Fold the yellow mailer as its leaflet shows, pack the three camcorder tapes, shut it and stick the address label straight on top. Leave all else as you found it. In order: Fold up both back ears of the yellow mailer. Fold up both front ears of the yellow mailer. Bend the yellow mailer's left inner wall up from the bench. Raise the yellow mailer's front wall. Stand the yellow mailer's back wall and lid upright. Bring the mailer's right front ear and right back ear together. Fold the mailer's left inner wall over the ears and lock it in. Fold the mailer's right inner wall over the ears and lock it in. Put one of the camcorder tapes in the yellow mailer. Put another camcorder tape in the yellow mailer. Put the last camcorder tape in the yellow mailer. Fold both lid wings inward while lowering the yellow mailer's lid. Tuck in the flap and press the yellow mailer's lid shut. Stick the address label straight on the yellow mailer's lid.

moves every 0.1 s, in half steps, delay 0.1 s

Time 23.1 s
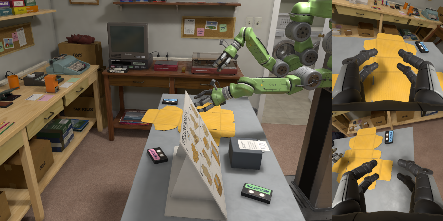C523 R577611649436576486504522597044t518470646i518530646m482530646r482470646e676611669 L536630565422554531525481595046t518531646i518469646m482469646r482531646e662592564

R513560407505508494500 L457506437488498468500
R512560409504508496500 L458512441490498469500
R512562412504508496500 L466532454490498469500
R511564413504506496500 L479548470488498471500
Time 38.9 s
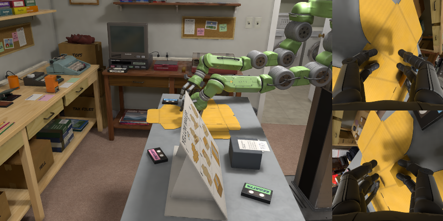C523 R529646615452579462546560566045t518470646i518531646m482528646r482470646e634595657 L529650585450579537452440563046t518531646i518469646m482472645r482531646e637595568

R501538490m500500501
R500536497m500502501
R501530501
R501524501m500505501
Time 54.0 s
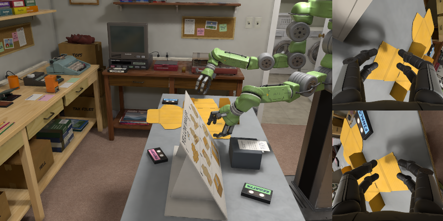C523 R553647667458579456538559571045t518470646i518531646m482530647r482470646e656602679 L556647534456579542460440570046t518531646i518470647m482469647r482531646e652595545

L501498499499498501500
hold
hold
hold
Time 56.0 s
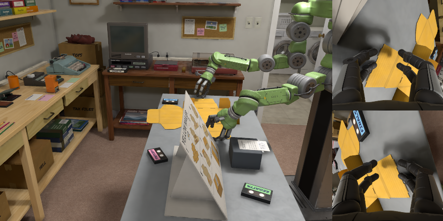C523 R554651663457579457537559572045t518470646i518531646m482536647r482470646e657604678 L556651538456580541460441570046t518531646i518470647m482463647r482531646e653597548

R504462487m500493500 L504464514m500508499
R502456483m500490500 L504456520m500511499
R503456476m500487499 L502456528m500513499
R503464473m500484499 L500466530m500515498
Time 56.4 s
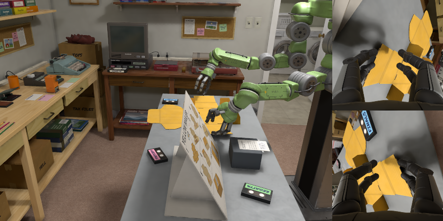C523 R554642661457579457537559572045t518470646i518531646m482541647r482470646e657601677 L556642540455580541460442571046t518531646i518470647m482461647r482531646e654595549

R502496491496502499500m500482498 L500498508m500516498
R501530514m500481498 L501532484m500516498
R499546526m500482498 L500546470m500514498
R497540527m500484498 L500542470m500512499
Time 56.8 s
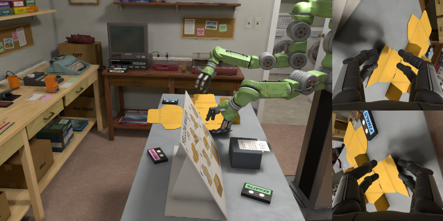C523 R554645663458579457537559572045t518470646i518531646m482531647r482470646e656602678 L557645538456580541460441570046t518531646i518470647m482472646r482531646e653595548

R500522518m500487498 L499524483
L503506494m500504500
Rm500505501 L506496500m500500501
Rm500510501 Lm500497501
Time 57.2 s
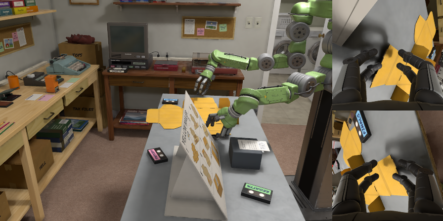C523 R554648665457579456538560571045t518470647i518531646m482521646r482470646e657603679 L556649536455579542460441570046t518531646i518470647m482478646r482531646e652596546

R501498501m500511501 Lm500494501
Rm500507501 Lm500493500
R500486497 L499502501m500494500
R501460496499498499500 L497506500m500496500
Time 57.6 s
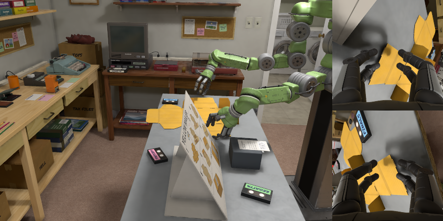C523 R554648665457579456538560571045t518470646i518531646m482530647r482470646e656602679 L556649536455579542460441570046t518531646i518470647m482472646r482531646e652596546

R504452471498498496500 L497506500
R506466433497496495500
R509486403497496495500
R507496393497496495500
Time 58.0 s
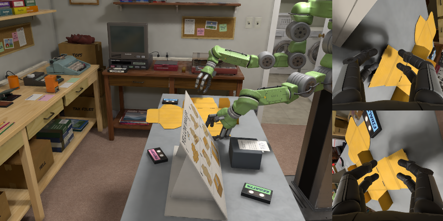C523 R554640653461579454538560570045t518470646i518531646m482530647r482470646e656599675 L556650536455579542460441570046t518531646i518470647m482470646r482531646e652596546

R505502392497496495500
R505504392496496496500
R507504393496496496500e488506465 Le497498500
R508504395497496495500
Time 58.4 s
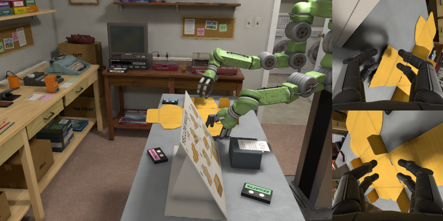C523 R555642629465580451539560570045t518470646i518531646m482530647r482470646e654599668 L555650535455579542460441570046t518531646i518470647m482470646r482531646e652596546

R508504395497496495500
R507510393496496496500
R505524416497498497500
R504540453497498497500
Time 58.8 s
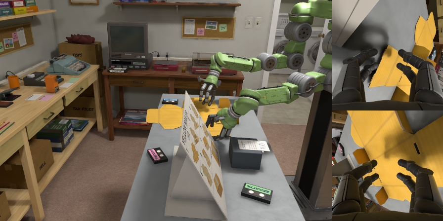C523 R556646606470580449539560570045t518470646i518531646m482530647r482470646e650598660 L556650535455579542460441570046t518531646i518470647m482470646r482531646e652596546

R503546484
R504538501 L502498507
R503530503 L502500510
R503532503 L502502515
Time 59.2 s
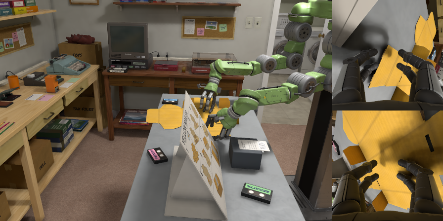C523 R556653605470580448539560570042t518470646i518528645m482527646r482470646e650601659 L556650536455579542460441570046t518531646i518470647m482470646r482531646e652596547

R503532503 L501498517
R501530501i500504502m500505501 L498490517501500499500
Ri500507503m500509502 L498484520m500503500
Ri500509503m500511503 L499476526m500505500
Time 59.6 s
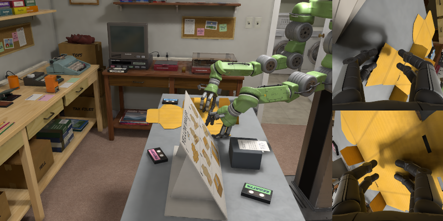C523 R556654606470580448539560570038t518470646i518524644m482523644r482470646e649601659 L556647538455579541460441570046t518531646i518470647m482464647r482531646e652595548

Ri500511504m500513504 L499466534m500507500
Ri500513504m500514504 L500452545m500510499e507494519
Ri500514504m500515504 L499446558m500511499
Ri500514504m500516504 L498446565m500511499
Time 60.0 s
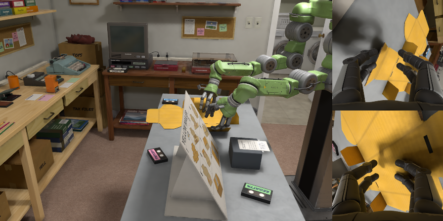C523 R556653605470580448539560570039t518470646i518525645m482525645r482470646e649601659 L556637546456580541460441570046t518531646i518470647m482467646r482531646e653593551

Ri500515504m500517504 L495446571
Ri500516503m500518503 L496448574
Ri500517503m500519503 L495458581m500504500
Ri500518503m500520503 L495470587
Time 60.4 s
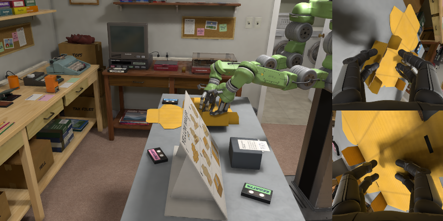C523 R556653605470580448539560570040t518470646i518526646m482526646r482470646e649601659 L556626561455579542459441570046t518531646i518470647m482473646r482531646e655590558

Ri500519503m500521503 L495486592
Ri500519503m500521503 L495504592m500501500
Ri500520502m500522502 Lm500499500
R504532504500498497500i500520502m500522502 L498496482m500498501
